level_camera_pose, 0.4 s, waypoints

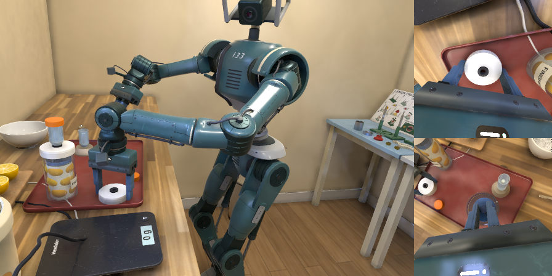R -295 299 915, -37 81 -45, -77 0 64, 16. L -212 415 645, 0 100 -1, -98 0 19, 76. Base. Camera 432, 3 35 94, 100 -8 0
R426575479463581455423500564016 L447604411500600499402500519076 B500500500

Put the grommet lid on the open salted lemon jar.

R426575479463581456423500564031 L447604411500600499402500519069
